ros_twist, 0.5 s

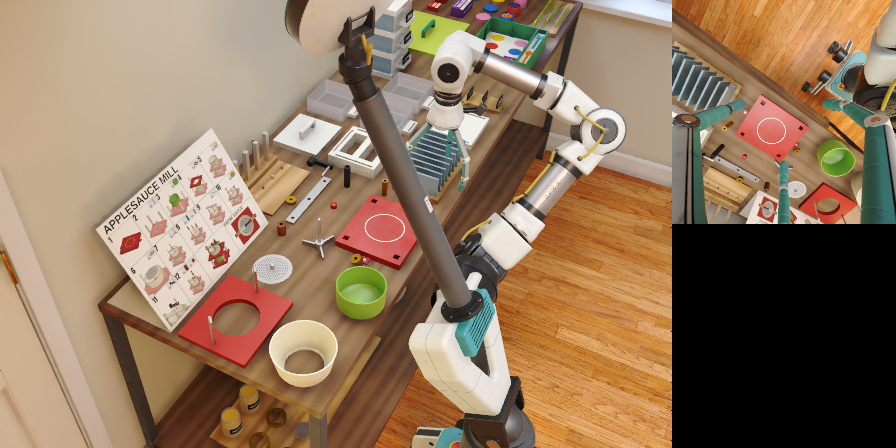R 328 -358 1022, -1 -1 -100, -6 100 -1, 132, tips 0 -72 200, 63 36 200, -63 36 200. Base. Camera -55 955 2119, 33 -65 -69, -89 -45 0

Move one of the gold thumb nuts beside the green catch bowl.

twist: {linear: {x: 0.050, y: 0.076, z: -0.081}, angular: {x: 0.00, y: 0.04, z: 0.24}}
gripper: {position: 0.110}
thumb: {thumb_x: 0.000, thumb_y: 0.019, thumb_z: -0.001}
index: {index_x: -0.022, index_y: -0.013, index_z: 0.000}
middle: {middle_x: 0.022, middle_y: -0.013, middle_z: 0.000}
cmd_vel: {linear: {x: 0.000, y: 0.000}, angular: {z: 0.000}}
